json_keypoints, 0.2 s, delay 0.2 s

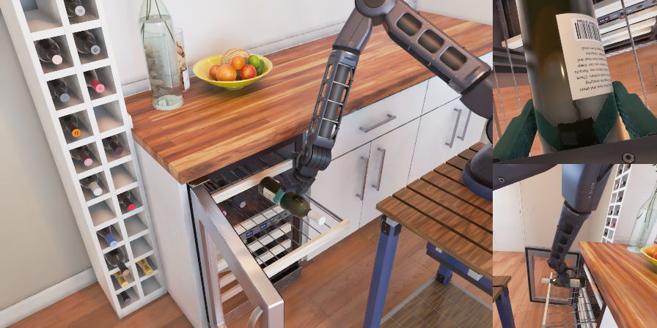R 623 364 714, 41 21 -89, -2 -97 -24, 73. Camera -268 1138 1651, 68 -47 -56, -59 -81 -4
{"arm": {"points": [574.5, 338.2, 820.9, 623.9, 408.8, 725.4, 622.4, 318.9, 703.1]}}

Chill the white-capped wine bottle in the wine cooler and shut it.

{"arm": {"points": [609.0, 338.6, 759.3, 660.0, 404.5, 663.7, 659.0, 324.6, 643.5]}}
